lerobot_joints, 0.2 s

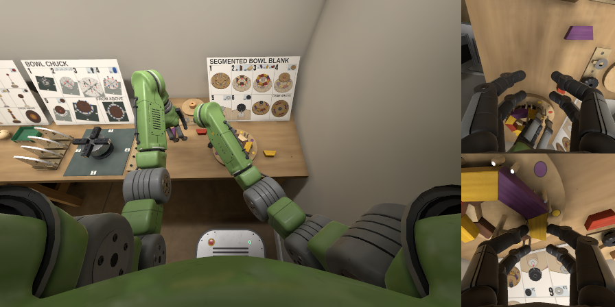R joints -34 9 42 61 119 120 100, 569 30 68, 37 -16 -91, 38 93 -1, 27, tips 18 -21 147, 18 21 147, -18 21 146, -18 -21 146. L joints 6 -2 72 44 126 151 -58, 540 215 117, 1 -14 -99, 99 12 -1, 38, tips 18 27 147, 18 -27 147, -18 -27 147, -18 27 146. Torso joints 683. Base. Head 0 60. Camera 100 1 712, 49 0 -87, 0 -100 0
{"right_j1.pos": -34.2, "right_j2.pos": 8.8, "right_j3.pos": 41.6, "right_j4.pos": 60.6, "right_j5.pos": 118.8, "right_j6.pos": 120.1, "right_j7.pos": 100.3, "right_grip.pos": 21, "right_thumb_x.pos": 18.2, "right_thumb_y.pos": -21.3, "right_thumb_z.pos": 146.7, "right_index_x.pos": 18.4, "right_index_y.pos": 21.4, "right_index_z.pos": 146.5, "right_middle_x.pos": -18.4, "right_middle_y.pos": 20.7, "right_middle_z.pos": 146.2, "right_ring_x.pos": -18.4, "right_ring_y.pos": -20.5, "right_ring_z.pos": 146.2, "left_j1.pos": 6.5, "left_j2.pos": -2.0, "left_j3.pos": 72.0, "left_j4.pos": 44.0, "left_j5.pos": 126.2, "left_j6.pos": 151.0, "left_j7.pos": -58.4, "left_grip.pos": 30, "left_thumb_x.pos": 18.3, "left_thumb_y.pos": 27.2, "left_thumb_z.pos": 146.9, "left_index_x.pos": 18.4, "left_index_y.pos": -27.0, "left_index_z.pos": 146.8, "left_middle_x.pos": -18.4, "left_middle_y.pos": -27.1, "left_middle_z.pos": 146.7, "left_ring_x.pos": -18.4, "left_ring_y.pos": 26.9, "left_ring_z.pos": 146.3, "t1.pos": 682.5, "forward.pos": 0.0, "left.pos": 0.0, "turn_left.pos": 0.0, "pan.pos": 0.0, "tilt.pos": 60.2}

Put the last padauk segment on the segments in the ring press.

{"right_j1.pos": -34.2, "right_j2.pos": 8.6, "right_j3.pos": 43.2, "right_j4.pos": 60.7, "right_j5.pos": 117.5, "right_j6.pos": 122.2, "right_j7.pos": 98.6, "right_grip.pos": 21, "right_thumb_x.pos": 18.2, "right_thumb_y.pos": -21.4, "right_thumb_z.pos": 146.7, "right_index_x.pos": 18.4, "right_index_y.pos": 21.3, "right_index_z.pos": 146.6, "right_middle_x.pos": -18.4, "right_middle_y.pos": 21.2, "right_middle_z.pos": 146.4, "right_ring_x.pos": -18.4, "right_ring_y.pos": -21.1, "right_ring_z.pos": 146.4, "left_j1.pos": 5.8, "left_j2.pos": 10.3, "left_j3.pos": 55.4, "left_j4.pos": 46.0, "left_j5.pos": 141.1, "left_j6.pos": 143.8, "left_j7.pos": -51.1, "left_grip.pos": 30, "left_thumb_x.pos": 18.3, "left_thumb_y.pos": 26.5, "left_thumb_z.pos": 146.9, "left_index_x.pos": 18.4, "left_index_y.pos": -27.1, "left_index_z.pos": 146.7, "left_middle_x.pos": -18.4, "left_middle_y.pos": -26.5, "left_middle_z.pos": 146.6, "left_ring_x.pos": -18.4, "left_ring_y.pos": 27.0, "left_ring_z.pos": 146.3, "t1.pos": 682.6, "forward.pos": 0.0, "left.pos": 0.1, "turn_left.pos": 0.0, "pan.pos": 0.0, "tilt.pos": 60.2}
